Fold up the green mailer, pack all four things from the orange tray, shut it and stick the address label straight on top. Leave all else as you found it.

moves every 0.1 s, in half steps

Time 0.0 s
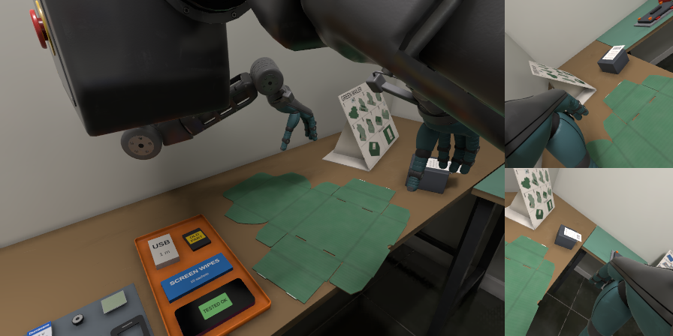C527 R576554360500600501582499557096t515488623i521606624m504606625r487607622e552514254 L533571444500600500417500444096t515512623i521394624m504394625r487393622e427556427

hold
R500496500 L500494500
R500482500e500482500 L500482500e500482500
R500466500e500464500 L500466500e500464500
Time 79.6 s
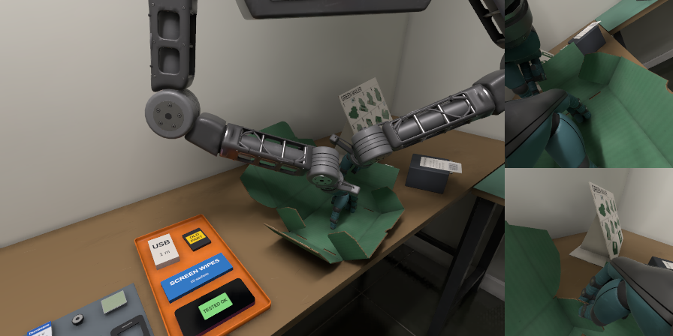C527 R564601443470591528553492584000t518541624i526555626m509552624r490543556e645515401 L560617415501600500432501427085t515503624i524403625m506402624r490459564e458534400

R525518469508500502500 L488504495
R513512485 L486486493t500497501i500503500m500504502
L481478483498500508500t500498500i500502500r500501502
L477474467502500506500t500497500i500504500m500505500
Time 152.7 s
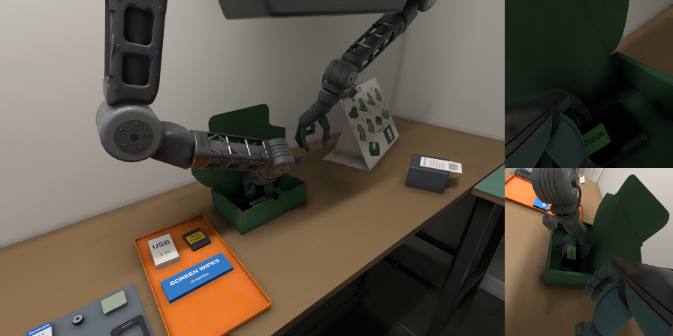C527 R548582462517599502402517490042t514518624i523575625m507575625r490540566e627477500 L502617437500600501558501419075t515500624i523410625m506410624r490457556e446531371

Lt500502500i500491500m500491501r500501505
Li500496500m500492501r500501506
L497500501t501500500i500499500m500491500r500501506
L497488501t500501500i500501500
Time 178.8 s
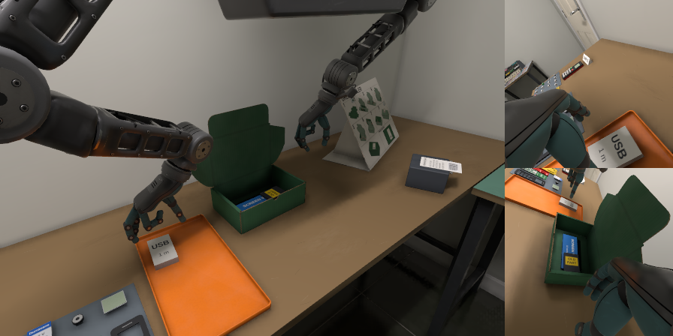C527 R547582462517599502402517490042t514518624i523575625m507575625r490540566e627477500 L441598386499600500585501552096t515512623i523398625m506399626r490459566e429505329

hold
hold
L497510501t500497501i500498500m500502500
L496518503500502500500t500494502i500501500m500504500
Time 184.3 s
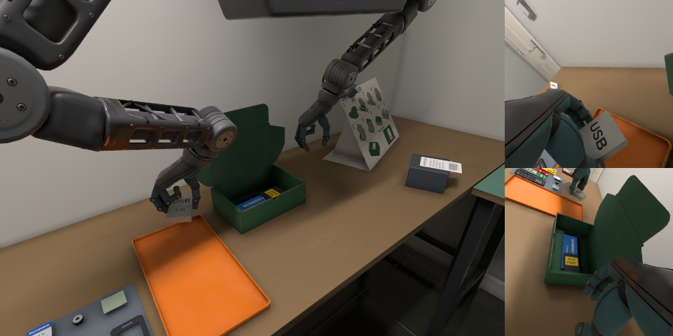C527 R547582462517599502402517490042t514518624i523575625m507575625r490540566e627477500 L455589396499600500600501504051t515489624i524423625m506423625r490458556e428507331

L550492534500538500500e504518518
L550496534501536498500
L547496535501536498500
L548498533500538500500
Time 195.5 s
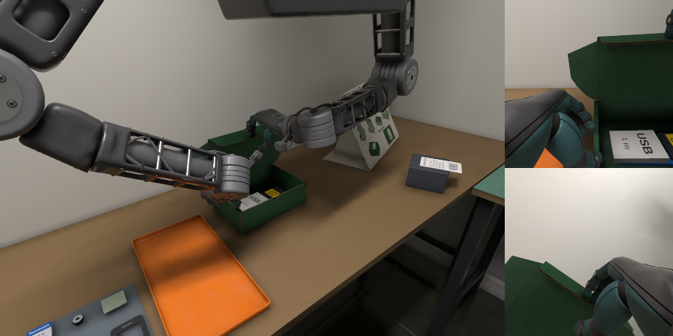C527 R500566437462576552455435562037t515521625i524572626m506573625r490540566e598531456 L482598410526587543581505442032t515477624i524430626m506429625r490460566e426508334

R526446475497500501500i500501500e515494501 L496468498500502504500t491511500i500497500m500497500
R543462499486496502500e541480525 L477436493503510499500t496507500
R559480530472494502500t500499500e571458554 L449414490503516495500t506497500
R565488553467492503500e585440572 L432410501504520493500t508494500
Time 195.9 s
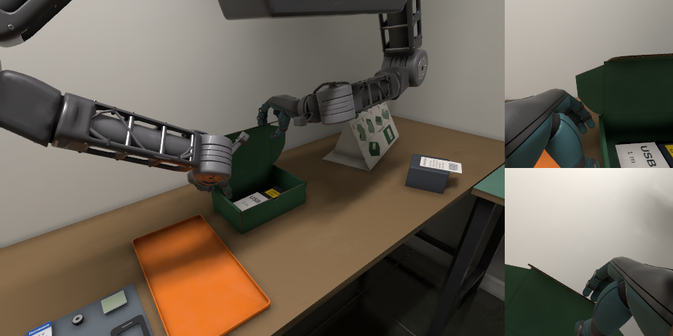C527 R511557438460582540454444569038t515520625i524573626m506573625r490540566e607526461 L475584409530586541576504435043t510485624i524426626m506427625r490460566e418498333

R564492555466492505500i500501500e585426576 L429414516504522493500t507495500i500499500m500499500
R562496558465492503500e582412577 L426424536504522493500
R558498563465492503500m500501500e579398574 L425436556502522492500i500499500m500499500
R552502569467492503500e573386568 L428452576503522490500t501500500i500499500m500499500
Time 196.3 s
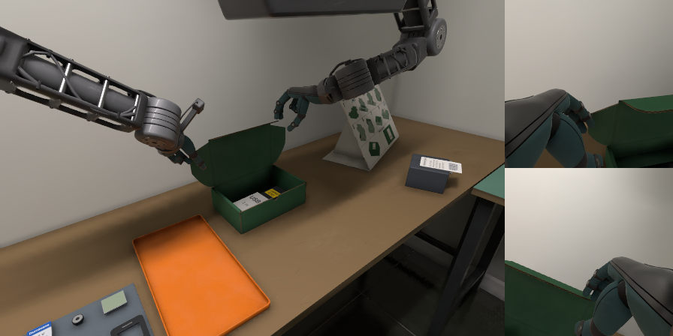C527 R523556449456588516450461578039t515520625i524574626m506574625r490540566e624508477 L460569417541583537565502424041t515481624i524425626m506425625r490460566e403475334

R547506571467494503500t500499500e564380559 L437466580502520492500
R535512576465494503500 L460482556503512495500
R525516580464492504500i500501500 L485494521
R512522578464492504500 L500502500500500500500
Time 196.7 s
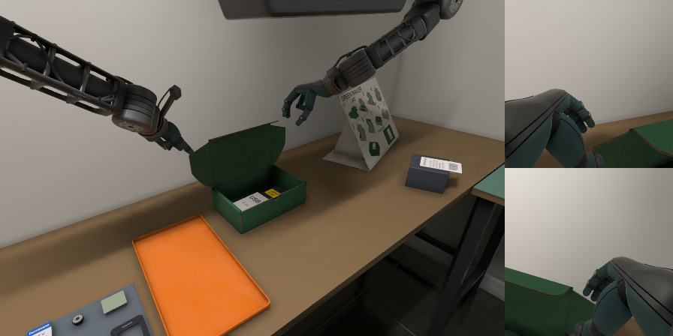C527 R529559462454588494447478582040t515519625i524574626m506574625r490540566e636484488 L454565426547581535559500419041t515481624i524425626m506425625r490460566e400469337

R501528579465492503500m500501500 L501502498
R485534578465492503500
R478532570467492503500
R483520543479496503500
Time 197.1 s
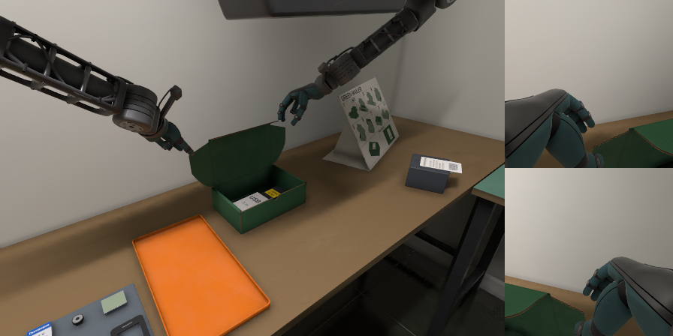C527 R527565478453582467442499582041t515519625i524575626m506575625r490540566e637475491 L454565426546582534559501419041t515481624i524425626m506425625r490460566e401469337

hold
R498502499
hold
R498504499t500502500i500499500 L502504501t500499500i500501500
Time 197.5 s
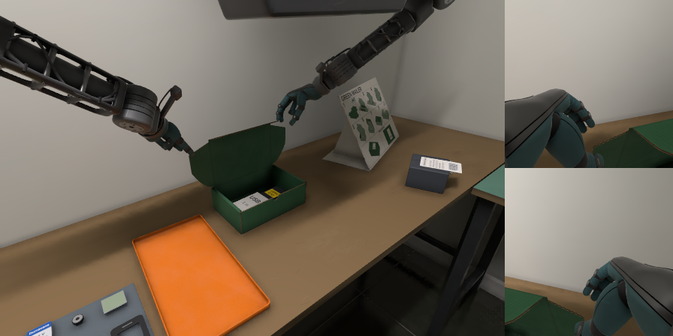C527 R526565479453582466442500582041t515519625i524575626m506575625r490540566e636475492 L454565426546582534559500419041t515481624i524425626m506425625r490460566e401469337

R490522488500506500500t501506499i500497500m500498500 L513522509500492500500t500494499i500503499m500503499r500500499
R480544478500514500500t500505500i500495500m500495500 L526544515500486500500t500495500i500505500m500505500r500500499
R472554472500518500500t500503500 L533554519500482500500t500496500r501500500
R472552475502518501500t500503500m500498500e463568497 L529552519500482500500t500498500i500501500m500501500r500500501
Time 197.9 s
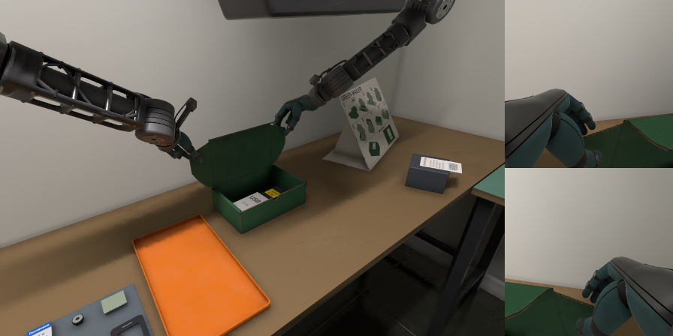C527 R523573476450581470449500586032t515524624i524571626m506571625r490540566e632485491 L458572429544581538566500424032t515476624i524429625m506429625r490460566e404481338

R481532484502512501500t501512497i499494498m500495498r500500498 L519532512500488500500t501487497i499506498m500506498r500500498
R494512495t500499500i500499500m500499500r500500501 L507512504t500496500i500503500m500502500r499500500
R501502498t500496501r500500501 Lt500492498i499505499m500505499r500500498
Rt499500501i500498501m500497501 L499500502t499501501i500502501m500503501r500500501
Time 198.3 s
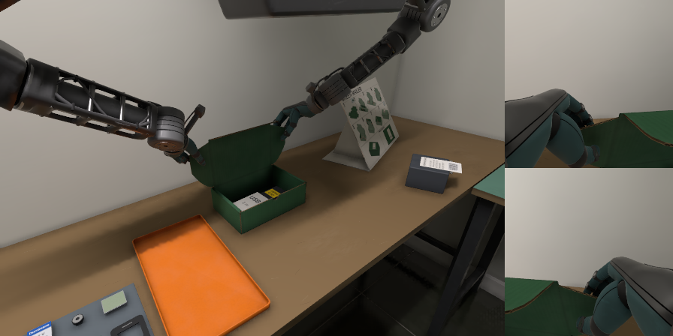C527 R520577474448581473454500589027t515526624i524568625m506569625r490540566e629490491 L460577431542581541569500428021t516469623i523434625m506433624r490460565e406487338

Ri500495500 Lt499500501i500503501
Rt500505500i500494500m500495500 Lm500503501
Rt500504500i500494500m500495500 Lt500498501i500505500m500504501
Rt500504500i500495500m500495500 Lt500497500i500506499m500505500
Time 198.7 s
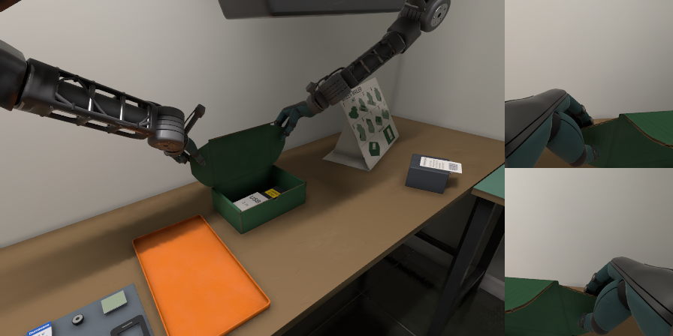C527 R520577474449581473453500588017t515531624i524562626m506564625r490540566e629490491 L460577431542581541569500428016t515469624i523437626m506437625r490460566e406487338

Rt500504500i500494500m500495500 Lt500496500i500506500m500505500
Rt500504500i500494500m500495500 Lt500496500i500505500m500506500
Rt500504500i500494500m500495500 Lt500496500i500504500m500505500
Rt500504500i500494500m500495500 Lt500496500i500505500m500506500
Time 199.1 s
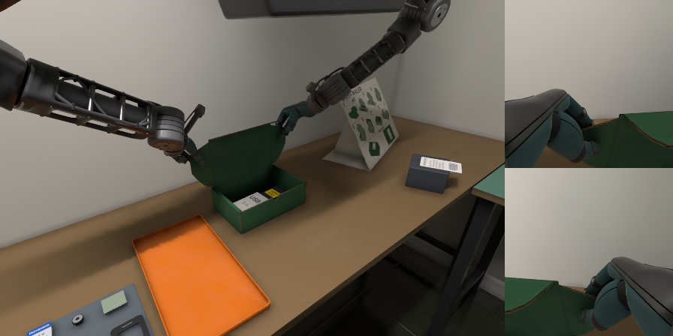C527 R520577474449581473453500588003t515537624i524554626m506556625r490540566e629490491 L460577431542581541569500428003t515463624i523445625m506445626r490460566e406487338

Rt500504500m500495500 Lt500496500i500505500m500506500
R500500500500504500500t500505500i500497499m500495500 L501500498500496500500t500499500i500503500m500501499
R503500495500516500500t501507497i499495498m500497498 L504500496500484500500t501487495i499505497m499506496r500500499
R505502489500532500500t502520491i497490495m499492494r500500497 L509502491500468500500t503474489i497510495m499511493r500500497
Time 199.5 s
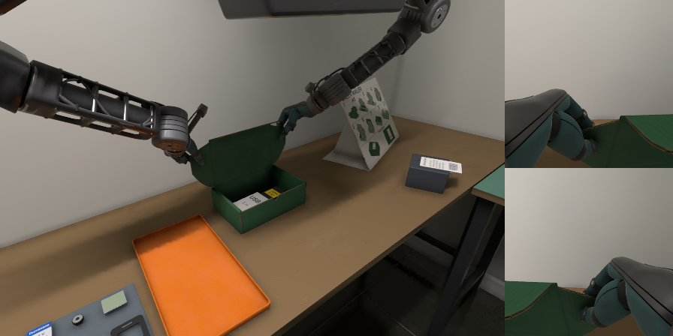C527 R520577474447582476458500591000t515538625i524551626m507554626r490540566e629491490 L460577431540581542573501431000t515462624i523448625m506446626r490460566e407488338

R507502486500540500500t504531484i495484493m498486491 L512502490500460500500t505467482i496514492m499517490e523540498
R507500486500540500500t505533483i495484492m498484491r500500497 L510500489500458500500t505469484r500500497
R505500485500540500500r500500497 L512500490499460502500t506469484i499515493m499518490r500500497
R505500482501542498500i493486493r500500497 L515502488497460501500
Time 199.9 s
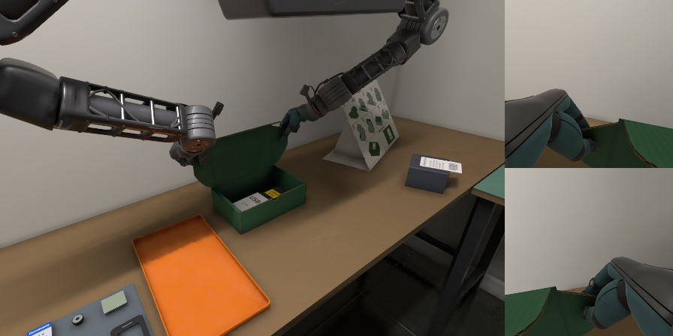C527 R522577471442581494489500599000t514540624i525549625m508555625r490540561e627500486 L462576429524582553591501458000t512460623i517449624m505446626r490460561e413497338

R504500479501542498500m497483490r500500497e474550471 L517502488500458500500m500518489r500499497
R501500480500540500500r500501497e472550470 L518502491500458500500
R499500479500538500500e471550465 L519502494500460500500
R496500478500538500500t508530484m497481488r500501498e469552460 L520502497500460500500m499519489r500499498
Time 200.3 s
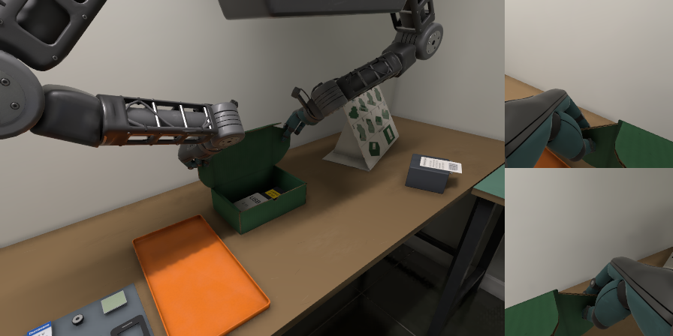C527 R523577468444582511518500598000t513541623i524549625m508556626r490541558e622509479 L465577427507582557599501486000t512460623i518449624m506446626r490459558e423508337

R494500477500538500500e466552456 L521502497500460500500
R492500476499538502500m497480488r500501498 L525502499500462500500
R488500471499530502500e470544444 L530502502501470498500r500499498
R483500467500520500500t507523490i496488495m499485492e477536439 L533502506501480498500t505476489m499515492r500499499
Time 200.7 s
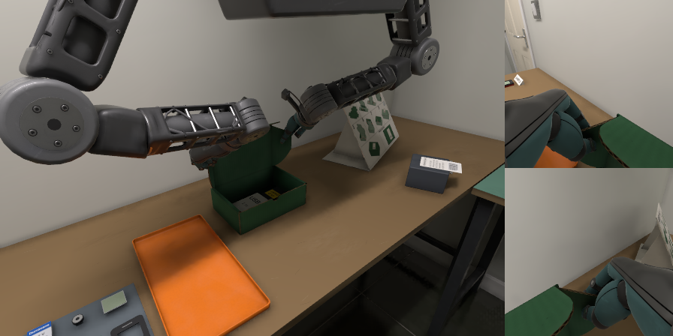C527 R522577464448582524541500591000t514542623i524552626m507555625r490542556e616519469 L469576426493582558599501511000t514460623i518448625m506448625r490457556e436517338

R484500470500504500500t501508497i498495498m499495498r500500501e492522453 L531502505501496498500t501492497i501505498m500504498r500500501e536518500
R488500474499490502500t498499500i500498499m499502501r500499501e505506476 L527502500500510500500t499501500i500500499m501497501r500501501
R492500476499484502500t498497500i500500499m500506501 L526502497500518500500t498503500i499499500m501494501
R492500476499482502500t498500499i499496498m499502500 L525500499501518498500t498500499i500502499m500497500
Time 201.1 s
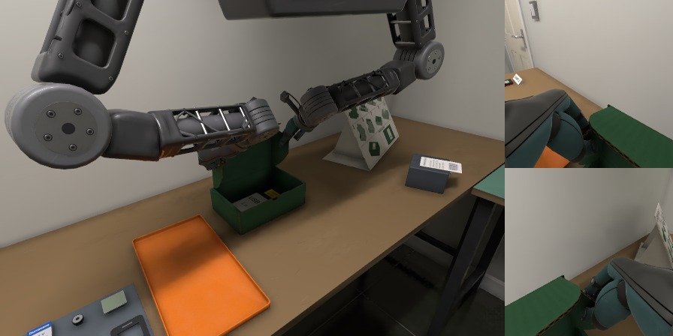C527 R521577459447582522537499593004t513539623i525557627m506558626r490541557e616521463 L474577426496582558600501506004t513463624i517443626m506444626r490458557e440519338

R485500477t499499499i499496498m499503500 L522500505501512498500t499501499i500501499m500497500
R481498479t499495500i499502498m499506500r500500501 L524500510t500506500i501497499m501493500r500501503
R480498478t500489500i500508497m500508500r500499505 L525500513t501511500i502492499m501492499r500501505
R482498482500496500500t501490501i499506498m501504500r500499506 L523502512t501510501i504496499r500501506
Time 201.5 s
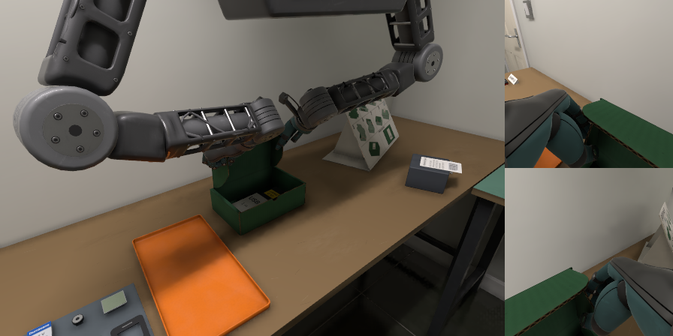C527 R518577455446581520535500594016t513533623i524565626m505563625r490541559e615522462 L478576427498582558600501503018t514469624i518435626m506436626r490459560e441520338

R497500492t502491501i499507498m501506500r500499506 L511502501t501508500i507494498m500496499r500501505
R512500504500494500500t501494501i498505498m500507500r500500504 L494500490500504500500t501506500i506495498m500494500r500501504
R521500515500484500500i499503498m500506500 L479500485500516500500t500504500i505496498
R521500524500472500500t500495500i499503499m500506500 L471498487501530498500t500505500i504495499m500494500
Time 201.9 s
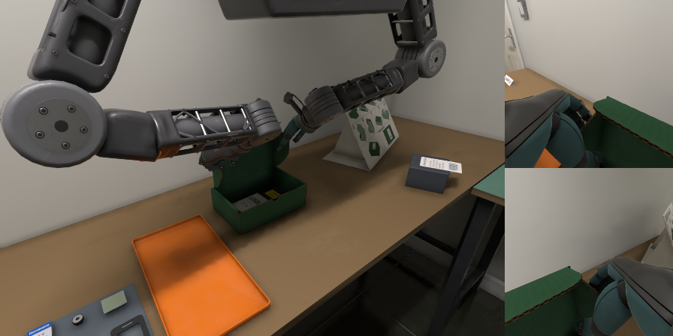C527 R521577456445582516527500596035t515523625i523575623m506571625r490540565e617520463 L477577425502582558600501496036t515478624i526425624m506428625r490460566e439518337

R520500531499464502500i500502500r500500501 L464500491501536498500i502496500
R520496528499464502500i501500502 L466496492500534500500i501498501e424444495
R513474518500478500500i501498502e528456543 L480474495500522500500i498502501e447456498
R504454506501490498500t500499500i501498501m500501500 L493454496499512502500i497503501m500499500e469470495
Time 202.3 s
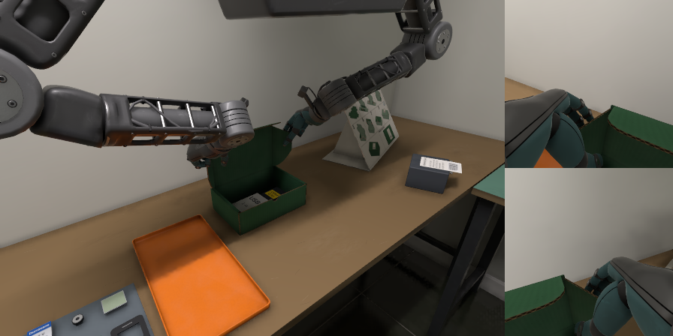C527 R524573460442581504508500600040t515520624i524575625m506574625r490540566e625510474 L472573423514581556597500476041t515481624i526423625m506425625r490460566e425507335

R499456502505486498500 L498456499499516506500t500501501
R500470504511474496500t500498500i500501500m500502500 L496472503501526512500t500502501i498500501m500499501
R497480510513466496500 L494482508502532514500m500499500
R494484512516466495500t501498500i500502500m500502500 L490482511501534516500i499499500m500498500
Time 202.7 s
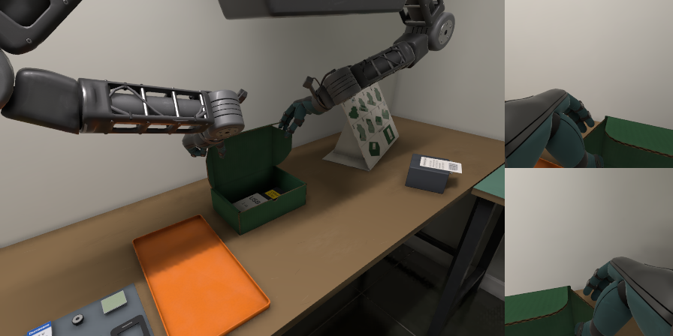C527 R523568461444583501492494599043t514518624i524576625m506576625r490540566e628504478 L471568424516583554592507461044t515483625i524424626m506424626r490460566e419502335

R492486516516466495500 L487484512499534515500i500499500
R492488516513466496500t500498500i500502500m500501500 L487488512499534515500t500502500i500498500m500498500
R492490516513466496500m500501500 L487490513501534516500i500499500
R493492519513466496500t500498500i500502500m500502500 L487492513501534516500i500498500m500499500
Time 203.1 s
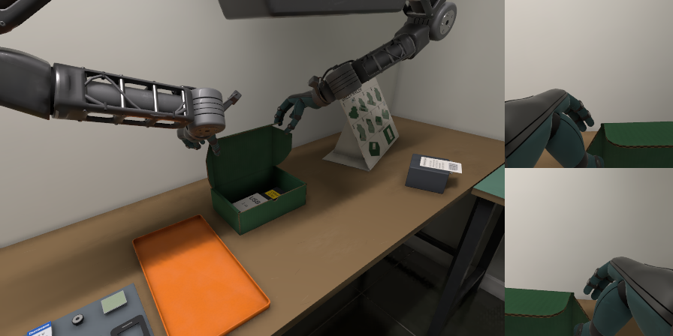C527 R522565464448585496464482592047t515516624i524578625m506578626r490540566e630497483 L469565426519585549576518437047t514484625i523422625m506422625r490460566e413495335

R490492520513466496500i500501500 L484492514499534515500i500499500m500499500
R490492520514466494500t500498500i500502500 L484492514500534513500t501502500i500498500m500498500
R491494518516466495500i500501500m500501500 L486492515502534514500i500499500
R491494518515466496500t500498500i500502500m500502500 L484494514501534516500t500502500i500498500m500498500
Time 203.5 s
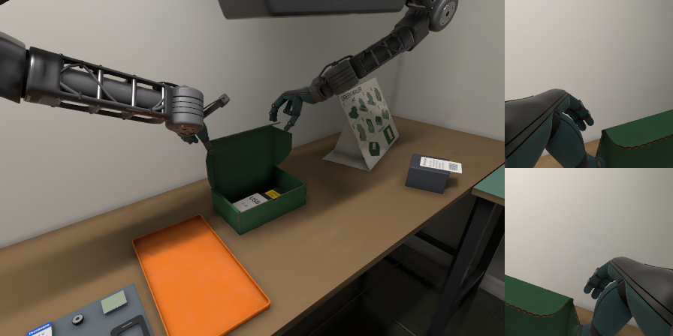C527 R520564468453588493442475578050t515514624i524580625m506580626r490540566e632491487 L465563429521587544556526421051t515486625i524420625m506420625r490460566e407487337

R492494521513466496500 L486496515499534515500i500499500m500499500
R490494520513466496500t500498500i500502500e500470522 L485496517499534515500t500502500i500498500m500499500
R490496520513466496500m500501500 L484496514499534515500i500499500m500499500
R490496520513466496500t500498500i500502500m500502500 L484496514501534516500t500502500i500498500m500498500
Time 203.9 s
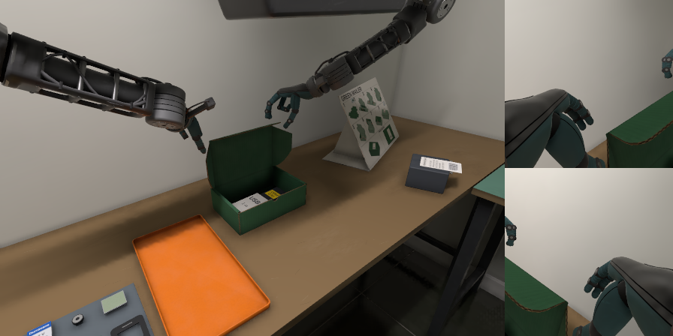C527 R518563472458590491424470558054t515512624i524582625m506581626r490540566e632485491 L462563432521590538531530410054t515488625i524419625m506419625r490460566e403481338

R490498520514466494500i500501500 L486496515502534514500
R491496518513468496500m500501500 L486496515500532513500
R495498511508480497500 L491498509500520509500
hold
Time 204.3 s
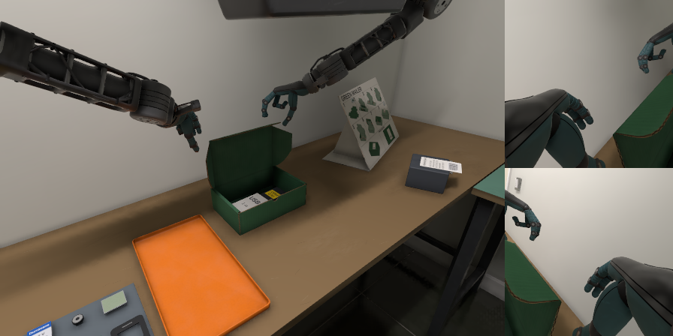C527 R517562475462592491414468541056t515511624i524582625m506583625r490540566e632481494 L460562434520592534512533406056t515489625i524418625m506417625r490460566e401476339

hold
R500500500 L500500500
R500502500502500501500 L500504500
R504522493 L502522496500504500500
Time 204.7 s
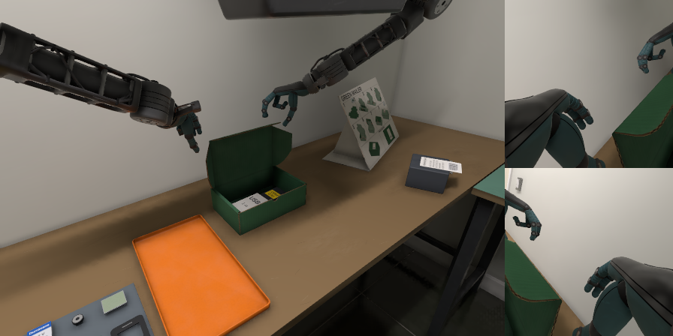C527 R517563475462592491414468541056t515511624i524582625m506583625r490540566e632481494 L460562434520592534512533406056t515489625i524418625m506417625r490460566e401476339

R505542487504498502500t500501500i500499500m500499500 L505540494501508503500t500499500i500501500m500501500
R506552483505498503500 L505550494503508504500
R506548483504500502500t500502500 L510550494504506502500
R505530478496510503500t500501500 L517532493502494496500e508528506
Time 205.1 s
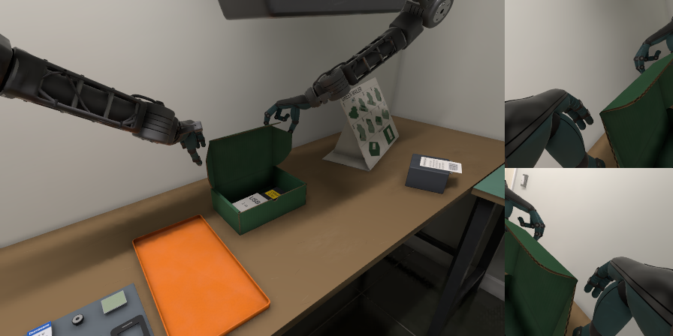C527 R518572472461592494414466539054t515512624i524582625m506582625r490540566e631488491 L461572433520591535506534406055t515488625i524418625m506418625r490460566e403483339

R498510472491518504500t500501500i500499500m500499500 L525512490501484489500t500499500m500501500
R497502467487522504500 L530500493500478487500i500501500
R497502467486524506500 L534502490500476487500t500500499i500501500
R495506457492524512500t501506500i500497500m500497499r500500499e488540478 L543504490508474488500t501494500i500503500m500503500
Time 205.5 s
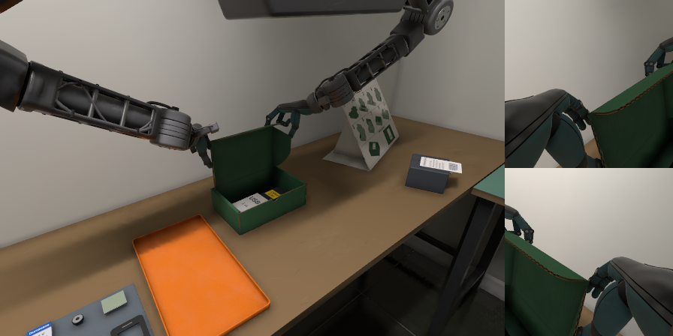C527 R517574465455589492424467556053t513513624i524581625m506581625r490540566e630493488 L468573432523589539525534409053t514487624i524419625m506419625r490460566e406488339

R494510450502522519500t502512499i499494500m500494499r500500497 L549508487517478493500t502487499i500506500m500506499r500499498
R500512451509510518500t503516498i499492500m500492499 L543514481521492502500t503481497i499509499m500509498r500500497
R508514462515496514500t502496500i500501500m500501500r500500501 L531516478520506510500t502504500i500499500m500499500r500500501
R514518469519488512500t502491501m500504501 L522518478518512514500t502510501
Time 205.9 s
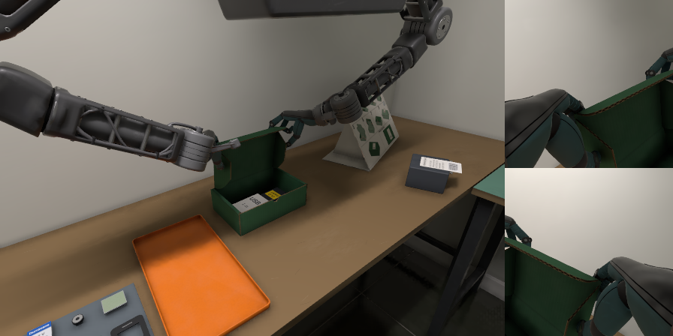C527 R518576456445583501431454556042t513520624i523577625m506576625r490540565e628500483 L476576428519583552527547416041t514480624i523423625m506424625r490460565e412496338

R514520471519484512500t503489501i501504500 L522520475516514513500t502513501i501496500m500495501
R514524471518482509500t503493500r500500501 L521524477513516513500t502508500i501498500
R512526472517482506500t503495500m500501500 L520526479513518513500t502505500i500499500m500499500
R511528474517482506500 L518528482512518513500t502503500m500499500
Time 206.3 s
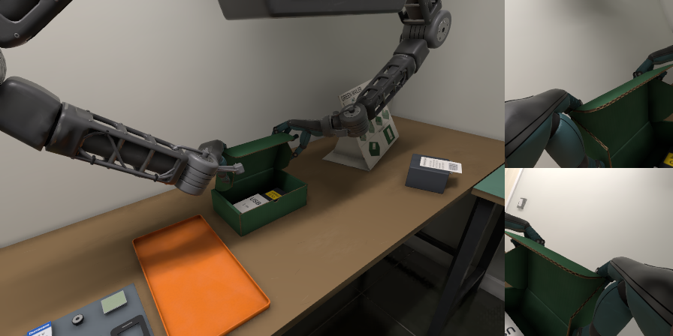C527 R520580452440580504429444543054t515511624i524582625m506579625r490540566e628503481 L480580424518579558514556419055t515490624i524419625m506421625r490460566e414499338

R511528474517482506500i500501500m500502500 L519528480512518513500i500499500m500498500
R508530479517480506500i500500499 L517530484512520513500
R507532481517480506500t502499500i500501500m500502500 L513532487512520513500i500498500m500498500
R506532483517480506500 L513532488511520514500t502500501
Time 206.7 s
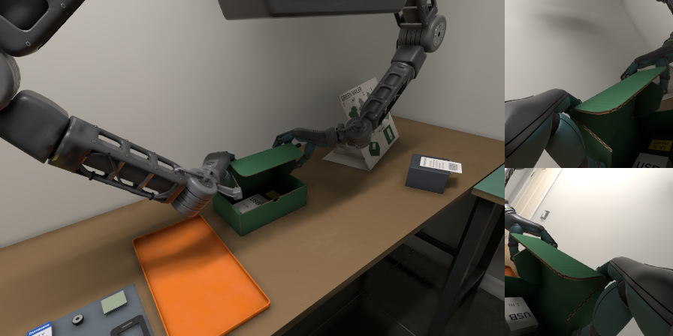C527 R522587447435576506427435523059t515509624i524584625m506582625r490540566e625506481 L483586421519575563495565424059t515492624i524417625m506419625r490460566e416503340

R504530484515480505500i500499500 L513530488511520514500t502499501
R501518489510486503500t502501500 L508518493507514508500t501498500
R500506496t500505500m500498499 Lt500492500i500504500m500503500r500500499
Rt500511500i500497500m500496499r500500498 Lt500485499i500507500m500506499r500500497
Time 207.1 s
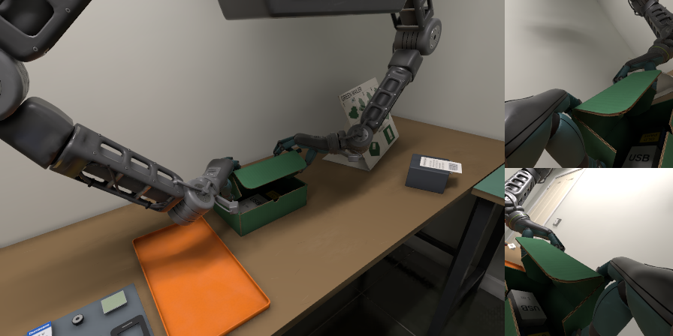C527 R522590445433574505427433513060t515508624i524584625m506581625r490540566e622508481 L485589420520574565486567428059t515491625i523416625m506419625r490460566e417505342

Rt500513499i500495500m500495499r500500497 Lt501479497i500511499m500509498
Rt501509500m500497500r500500497 L500502500t501487498i500508499m500505499r500500497
Rt501505500i500495500m500497500r500500497 Lt501494499i500509499m500504500r500500497
Rt501502500r500500497 Lt500499501
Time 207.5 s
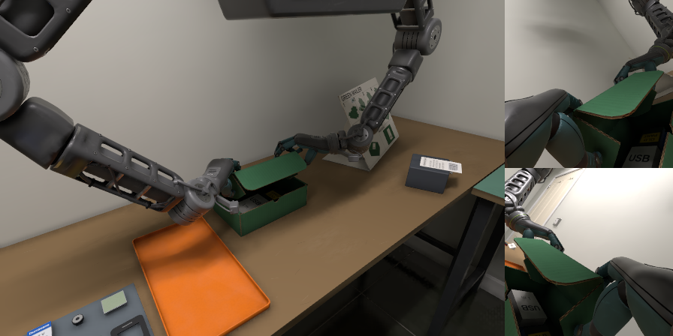C527 R522590445433574505427433513049t514516624i524583625m506577624r490540562e623508481 L485589420521574565486567427040t515478623i524419625m506427624r490460562e417505342

Lt500502501i500506500m500500501r500500497
R502498501t501501500i500499500m500501500r500501500 Lt500502500i500505500r500499498
R504496504499502502500t500501500i500501500r500500502 Lt501502500i499504500m500498501
R506494505t500499500i500504500m500503500 Li499503500r500499501
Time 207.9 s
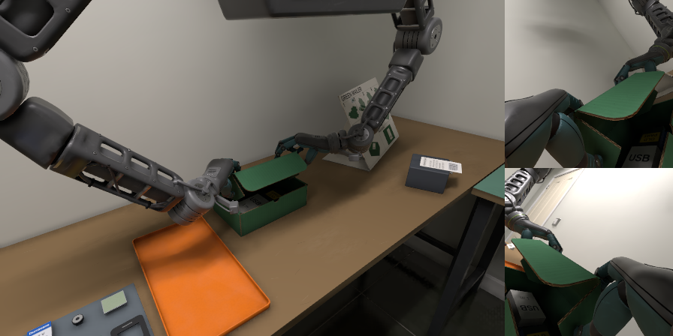C527 R523589446433574505427433514050t514514624i524582625m506577624r490540562e623507481 L485589420520574564486567427044t514482624i524420625m506426625r490459559e417505342

R506494505497502501500t500501500i500501500m500501500 Lt501501500r500500502
R505494507497502501500t501499500i500502500m500502500 Lm500499500r500500503
R507496508498502504500t501499500i500502500m500502500 Lr500501503
R508496506498502504500t502486500i500512500m500515500r500500501
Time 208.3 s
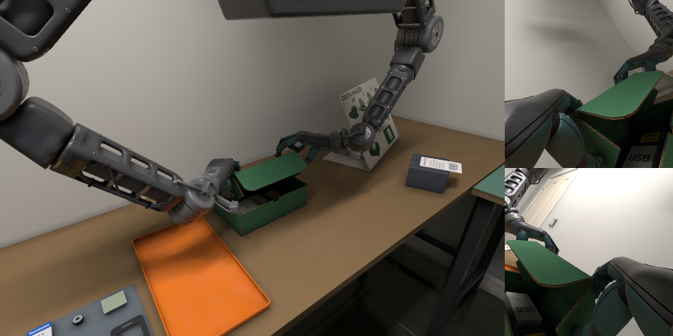C527 R524588447432573505429432515056t514512624i524586625m506580625r490540563e624506482 L485589420520574564486567427046t514484624i523420625m506425625r490459563e417505342

R508496506499504502500t501494500i500499500m500506500r500500502 Lr500500502
R507494508t501489500i500507500m500512501r500500503 Lt501500500
R507494508498502499500t500498500i500501500m500504501
R506482505495508493500t500493500i500508500m500508500 Lr500500501
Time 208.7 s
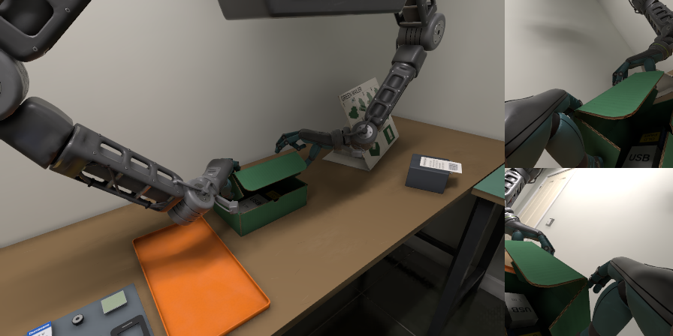C527 R526587448432573505429432517076t515501625i524592626m506592626r490540565e625505482 L485589420520574564486567427047t514484624i523420625m506425625r490459564e417505342

R506464501488516483500t500497500i500503500m500503500
R505452498486520475500t500496500i500504500m500504500 Li500503500
R504450497487520473500
R501450494487520473500m500502500
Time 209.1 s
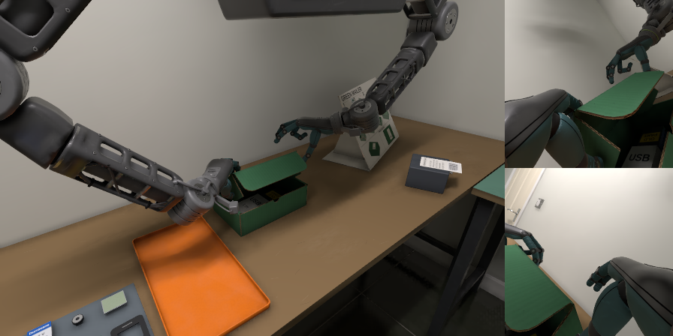C527 R527579448444583506423445532085t515496625i524597626m507596626r490540566e631498481 L485589420520574564486567427047t514484624i524419626m506425625r490459565e417505342

R498450490485522472500t500499500i500501500
R492454485485522472500
R488458480487522473500i500501500m500501500e493512496
R482466473487520473500
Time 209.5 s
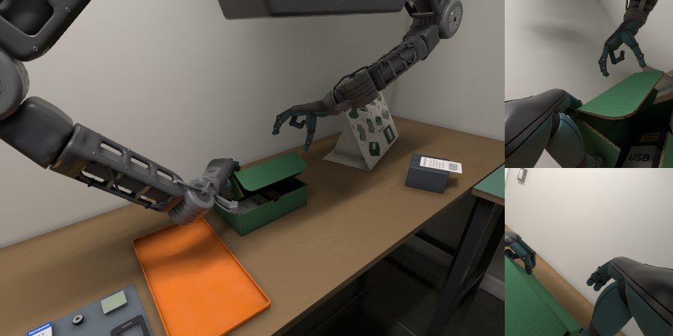C527 R526569445462593504420465550087t515495624i524598626m507598626r490540566e633497480 L485589420520574564486567427047t514484624i524419626m506425625r490459565e417505342

R476474468485520472500m500501500
R471486465485520472500
R467496463485520472500t500499500i500501500m500501500
R465506467485520472500
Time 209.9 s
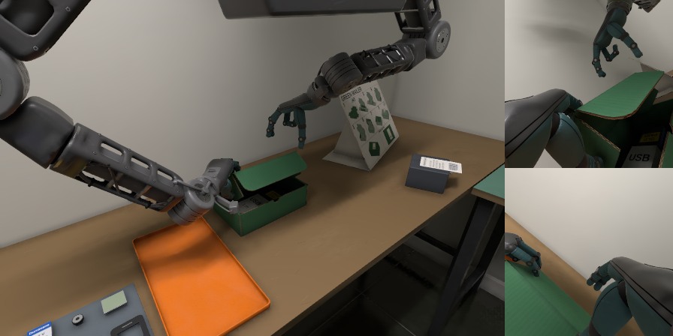C527 R520566437484599497425490565089t515495624i524599626m507599626r490540566e625509475 L485589420520574564486567427047t514485624i524419626m506425625r490459565e417505342

R464512469485522472500m500501500
R465518471488522471500
R465522471487520473500t500499500m500501500
R463524475487520473500e427552454
